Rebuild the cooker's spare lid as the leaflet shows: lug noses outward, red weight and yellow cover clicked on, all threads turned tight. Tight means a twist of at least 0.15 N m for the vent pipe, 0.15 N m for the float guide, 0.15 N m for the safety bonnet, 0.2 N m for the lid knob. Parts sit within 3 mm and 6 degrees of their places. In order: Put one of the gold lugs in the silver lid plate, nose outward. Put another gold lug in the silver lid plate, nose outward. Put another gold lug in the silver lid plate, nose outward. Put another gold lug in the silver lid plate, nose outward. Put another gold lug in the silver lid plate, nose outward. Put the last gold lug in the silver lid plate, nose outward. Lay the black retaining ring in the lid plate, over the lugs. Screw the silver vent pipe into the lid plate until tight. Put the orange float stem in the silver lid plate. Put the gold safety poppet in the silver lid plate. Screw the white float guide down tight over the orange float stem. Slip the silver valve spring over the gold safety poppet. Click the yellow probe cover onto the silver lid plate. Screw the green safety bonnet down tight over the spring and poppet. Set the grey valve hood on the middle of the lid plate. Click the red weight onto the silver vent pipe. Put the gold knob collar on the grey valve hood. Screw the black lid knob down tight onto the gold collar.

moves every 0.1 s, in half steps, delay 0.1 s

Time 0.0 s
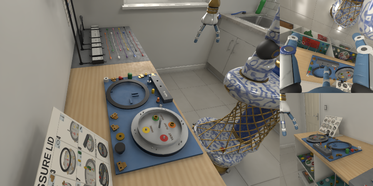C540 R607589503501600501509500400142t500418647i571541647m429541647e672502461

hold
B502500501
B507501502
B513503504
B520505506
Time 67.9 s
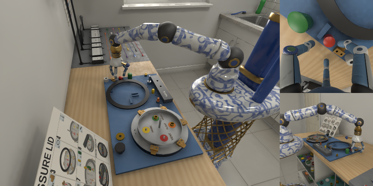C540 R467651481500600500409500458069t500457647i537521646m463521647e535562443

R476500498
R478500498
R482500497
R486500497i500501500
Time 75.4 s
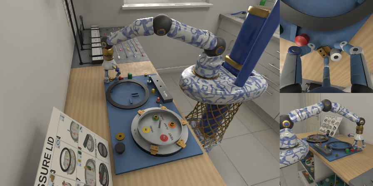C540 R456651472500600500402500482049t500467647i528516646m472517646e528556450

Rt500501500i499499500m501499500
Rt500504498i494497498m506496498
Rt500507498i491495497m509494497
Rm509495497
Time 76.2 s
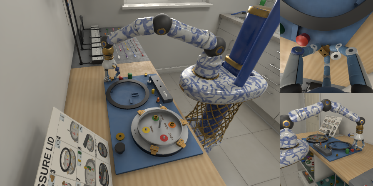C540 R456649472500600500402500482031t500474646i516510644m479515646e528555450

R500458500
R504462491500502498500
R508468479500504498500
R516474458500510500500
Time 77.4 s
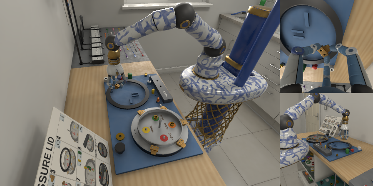C540 R472635429500600500402500520031t500474646i516510644m478514646e545539426

R547500378500532498500
R545502378498532500500
R545504380498530500500
R545504380500530498500
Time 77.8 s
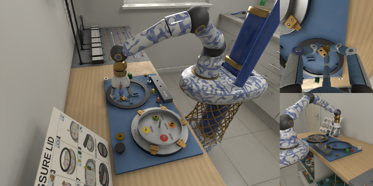C540 R481635403500600500409500542031t500474646i516510644m478514646e555539413

R545504380500532498500
R542504382498530500500t500506498m504492498e536528450
R541506390498528500500
R536508407498524500500
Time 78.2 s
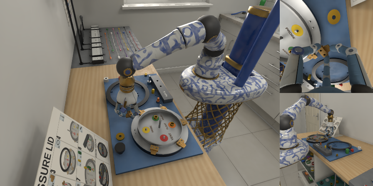C540 R489636380500600501419500559031t500474646i516510644m478514646e563544402

R528508428498520500500
R519506451500514500500
R512506470500508500500
R505504487
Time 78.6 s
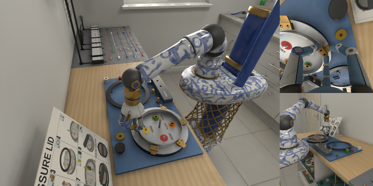C540 R496638363500600501430499571031t500474646i516510644m477513646e567550396

R501500496
hold
hold
R495504505498502500500
R492508509
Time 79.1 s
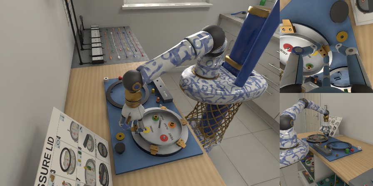C540 R496638362500600500430500572031t500474646i516510644m477513646e567550395

R495514507500502500500
R500518502
R502516500
R502510502
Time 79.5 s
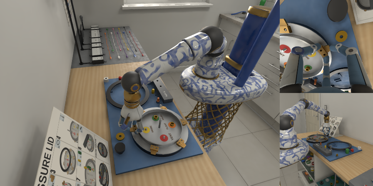C540 R495641363500600500431500573031t500474646i516510644m477513646e566551395

R500506500
R499506496
R498506498
R500504502
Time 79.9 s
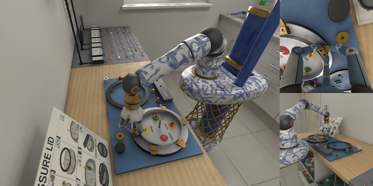C540 R495643363500600500431500573031t500474646i516510644m477513646e565552395

hold
hold
R500506500t500504499m505495498
R500510500t500501499m502498499
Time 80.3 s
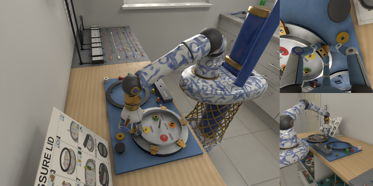C540 R495644363500600500431500573031t500474646i516510644m477513646e565553395

R498508500t500499500m499500500
Rt500499500i501501500m498500500
R496498499t500499500i502501500m498501500
Rt500498500i503502500m497501500
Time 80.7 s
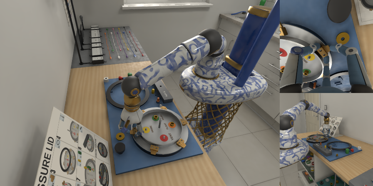C540 R495645363500600500431500573033t500472646i516510644m476514646e565554395

R496496501t500494500i508504501m495503500
R498490502t500489500i514508502m491505500
R498476500t500485500i518510502m487508500
R500464502t500483500i519511502m485509500
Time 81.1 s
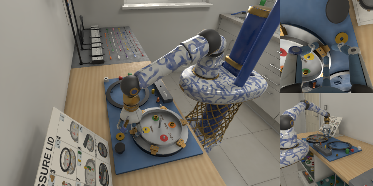C540 R494644363500600500431500573047t500466647i524514645m471517646e564553395

R500462512500498500500t500482500i519511501m484509500
R498468524500494500500t500482500i518510500m484509500
R494476546500490500500t500482500i517510500m483509500
R492482568500486500500t500485500i517510500m483510500e505466519
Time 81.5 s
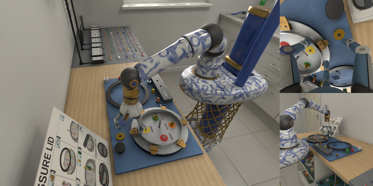C540 R494637365500600500430500571093t500444647i546527647m453527647e565549397

R491486594500482500500t500483500i517510500m484510500
R488492610502478500500t500482498i516509498m484509498
R486498621502476500500t500482495i515509495m485509495
R487504624502474500500t500486494i512507494m488507494
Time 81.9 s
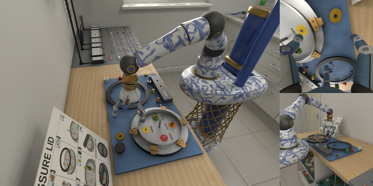C540 R492634384500600499421500561141t500422647i568539647m432539647e565540403

R487510626502474500500
R485514625502476500500t500495497e472482544
R486520621502476498500t500499499e468490543
R487526616502476500500e465494544
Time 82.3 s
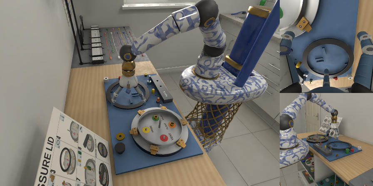C540 R489636411500600499411500545142t500407641i579546641m421546641e561533414

R489530602500480500500e466500541
R491530582500484500500e469506533
R494528554502488500500e476508522
R496524532502494500500
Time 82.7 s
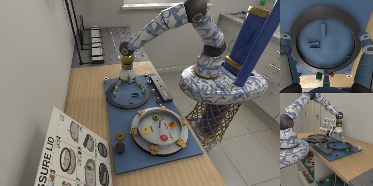C540 R487641431500600499405500532142t500408640i579546641m420546641e553532423

R499514516
hold
hold
hold
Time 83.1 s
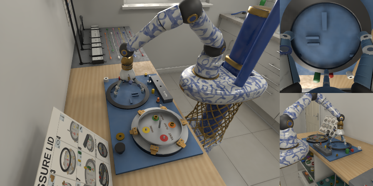C540 R486645437500600500404500528142t500408640i579546641m420546641e551533425

R500504498502508500500
R500510498504516501500
R500518498504514501500
R500526500504506501500
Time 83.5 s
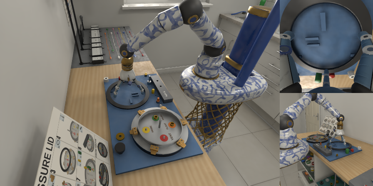C540 R486646437500600501406499534142t500408640i579546641m420546641e551534423

R500524500504502501500
R500520498504500501500
hold
R500502500502500500500
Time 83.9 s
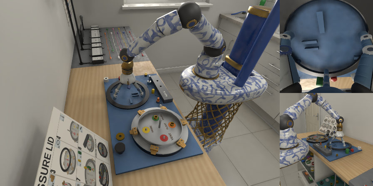C540 R486651437500600504407498537142t500408640i579546641m420546641e549538421

hold
hold
R500502500t500498499i502501498m498501498
Rt500495497i505503496m496502496
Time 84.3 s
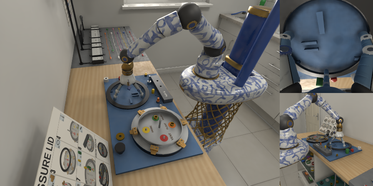C540 R486652437500600505407498536142t500408640i579546641m420546641e550538420

R500502500t500496497
hold
hold
hold
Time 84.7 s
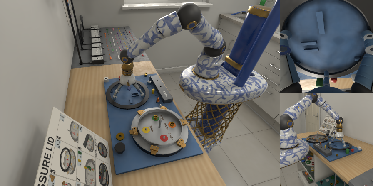C540 R486652437499600505407498536142t500404638i583548638m417548638e549538420

Rt500495498i502501500m499501501
Ri505503497m496503498
Rt500496498i506503496m495503497
Rt500495497i510506492m492505494
Rt500493495m490505492
Rt500492494
Rt500489492i511506491
Rt500491493i511507490m489505492
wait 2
R500494502498500500500
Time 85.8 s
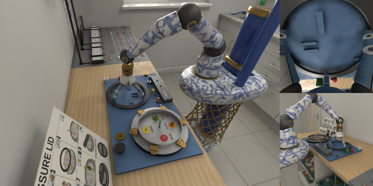C540 R486652437499600505407497536142t500401636i585549638m415549638e550538420

R500488502496500499500
R500482500494500499500
R502480498494498499500
R508472491496492499500
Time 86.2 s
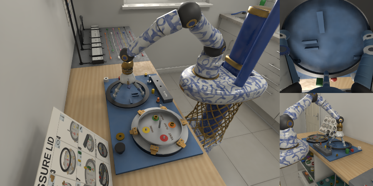C540 R486650437500600503407499536142t500401636i585549638m415549638e550537422

R514464480496482499500
R526456458498466500500
R538448438500450500500
R552444416500432500500
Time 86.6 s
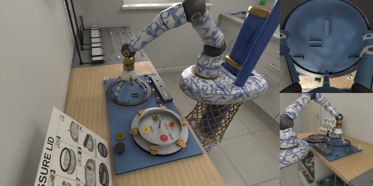C540 R489643432500600500403500522142t500401636i584549638m415549638e554531423

R561446401500418498500
R564452394500412498500e561466491
R567460388500410500500
R569474389500410500500
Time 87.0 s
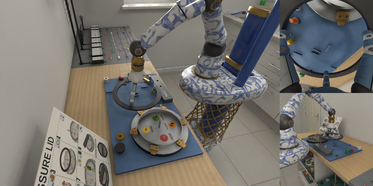C540 R502632412500600500406500465142t500401636i585549638m415549638e568521422

R569488391500410498500
R567506392500410498500
R564522396498414500500
R556534409498428500500
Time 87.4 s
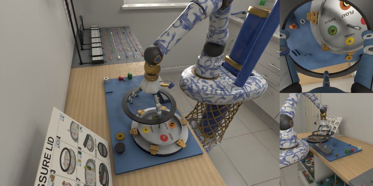C540 R516629388500600501450501414142t500401636i585549638m415549638e575519419

R544540427498442500500
R531540451498460500500
R520534471498476500500e498518475
R508518487e501512484
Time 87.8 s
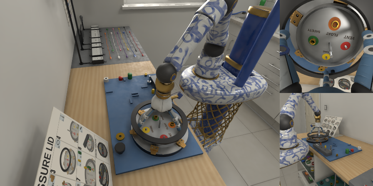C540 R525637373500600500491500400142t500401636i585549638m415549638e575524413

R503506496500498500500e501504496
hold
hold
hold
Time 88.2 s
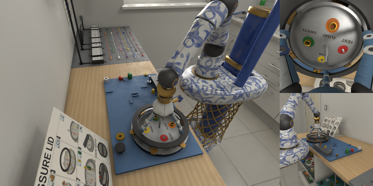C540 R527640370500600500498500400142t500401636i585549638m415549638e575525411

hold
R500500502
hold
R500504500
R500506500
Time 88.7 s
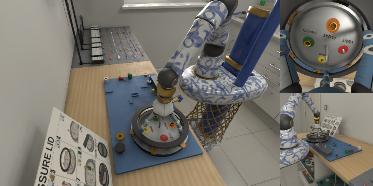C540 R527641370500600500498500400142t500401636i585549638m415549638e575525411

R500508500
R502508500
hold
hold
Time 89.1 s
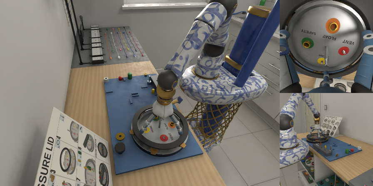C540 R527643370500600500498500400142t500401636i585549638m415549638e574526410

hold
Rt500509506i490494507m496503494
R500496500t500515509i485491509m501500498
R500494500t500516510i484490509m503499501
R500496500t500513507i486492505m508496506
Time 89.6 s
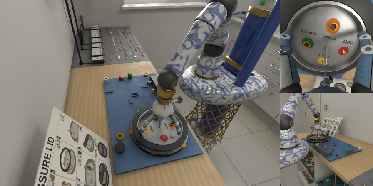C540 R527642370500600500498500400142t500410642i575544644m414549636e574526411

R500494502t500508503i491495501m511494508
R500488502t500506501i490494500m512493508
R499486506t500504500i490494500m511493506
R500484512498498500500t500503500i490494500m510494504
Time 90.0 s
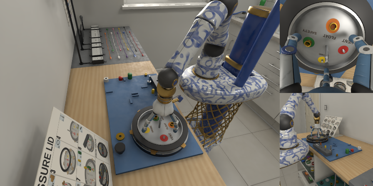C540 R527640371500600500498500400141t500422647i561536647m425543644e575525411

R497482526498496500500t500504500i490494500m509495502
R497482540500494500500t500507500i490494500m510494501
R496482554502492500500t500510500i490494500m510494500
R496484568502490500500t500509500i490494500m509495500
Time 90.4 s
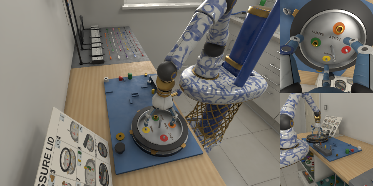C540 R527637377500600499501499400117t500429647i549528647m438536647e575522416

R495484582500488500500t500508500i490494500m509495500
R493484592500488500500t500507500i490494500m509495500
R492486600502486498500t500508500i490494500m509495500
R491488602502486498500t500509500i489494500m509495500
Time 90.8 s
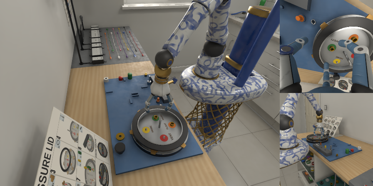C540 R525633395500600499510499401092t500439647i537521647m449529647e576515426

R493492602502486500500t500510500i489494500m510495500
R493492602502486500500t500510500i489494500m510494500
R491494602502486500500t500509500i489494500m510494500
R491496602502486500500t500511500i489494500m510494500e503488537
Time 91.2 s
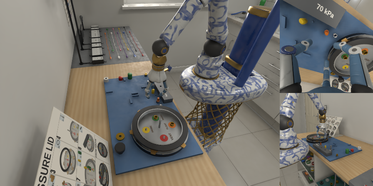C540 R524631418500600499521499402066t500451647i525514647m460523647e577510438

R491496602502486500500t500512500i490494500m511494500e502490533
R494498601502486500500t500513500i495497500m511494500e500492535
R494500601502486500500t500513499i496498499m511493499e495496536
R492502596502486498500t500513499m511493499e494498531
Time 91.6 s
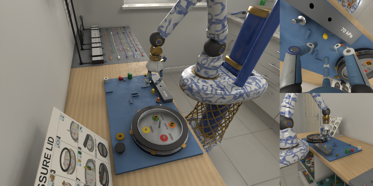C540 R522631440500600499531499405039t500466647i515509647m472516647e577508447

R492502586502488500500t500513500i499499500m511493500
R494504574500490500500t500512500m509495500
R495506560500492500500t500504498i494496497m506497497
R495508548502494500500t500511494i484491491m516491491
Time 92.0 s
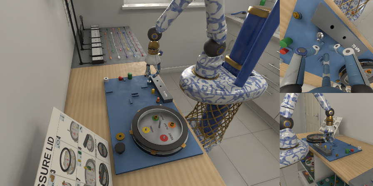C540 R521632457500600499540499408019t500482647i514508647m484509647e575508453

R496508532502496500500t500501500i499499500m501499500
R499510518t500508498i494497497m508496497
R501506508502498500500t500511495i488494492m513493492
Rt500497502i507504503m496503503
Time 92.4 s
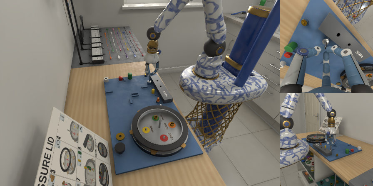C540 R521634463500600499542499409006t500486645i507504644m490505644e573508456

Rt500494504
hold
R498500500
R498504502
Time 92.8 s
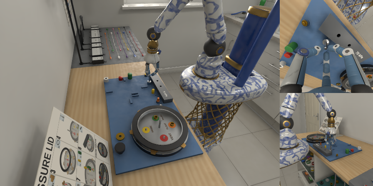C540 R521634464500600500543500410014t500484647i513507646m487507646e573508456

R496510501
R496524501
R498534502
R500534500
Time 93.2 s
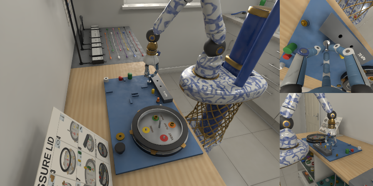C540 R520638464500600500543500410015t500484647i514507647m487508647e570510455

R502528498
R502516500
hold
hold
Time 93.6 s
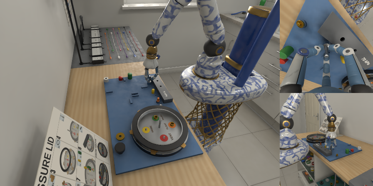C540 R520643464500600500543500410015t500484647i514507647m487508647e565512455

hold
Rt500506500i496498500m504497500
hold
Rt500506500i495498500m505497500
Rt500506500i495498500m503499500
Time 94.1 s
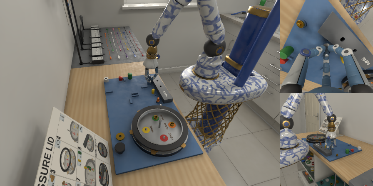C540 R520642464500600500543500410008t500489647i511506647m489506647e565512455

Rt500503498i497498498m504498498
Rt500506496i492495495m509495494
Rt500508495i490494493m512493493
Rm510494494
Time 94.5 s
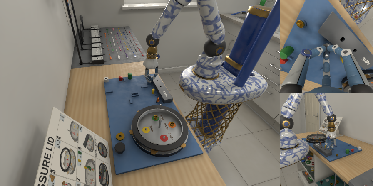C540 R520642464500600500543500410006t500490647i510506647m490506647e566512455

R500492500
R500482500i491495495
R500470500
R500464500
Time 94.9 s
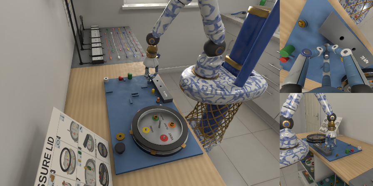C540 R520641464500600500543500410005t500490647i510505646m490506647e567511455

R501460496500498500500
R500458488500492500500
R503458472500482500500
R504460454500470498500
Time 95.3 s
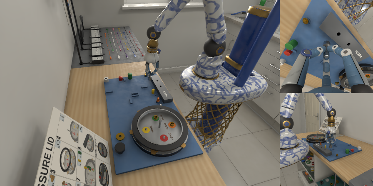C540 R520631462500600500546500411005t500490647i510505646m490506647e574508456

R506462434500456498500
R507462416500442500500i490495495m510493494
R511464398498430500500
R513466384498420500500t500509495i489494493m512493493
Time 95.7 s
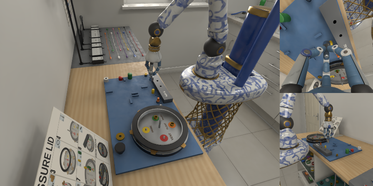C540 R522623446500600500575500434005t500490647i510505646m490505647e581505454

R513470376500414500500t500510495i488493493m513492492
R513472372500412500500t500511494i487493492m514492491
R514476370498412500500
R514480370498414500500e485510461
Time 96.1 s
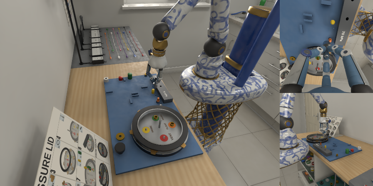C540 R524617423500600501599501484005t500491646i509505646m490505646e584505450

R514484370498412500500e478514455
R514490370498412500500e472520454
R513498376498416500500e458526462
R511504386498422500500e430536483
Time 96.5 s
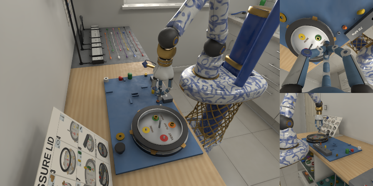C540 R527613392500600501584499555005t500491646i509505646m491505646e579508441

R509510394498426500500e403548498
R509516398498430500500e386568499
R510524404498434500500e381588494
R507534420496446499500e392598490
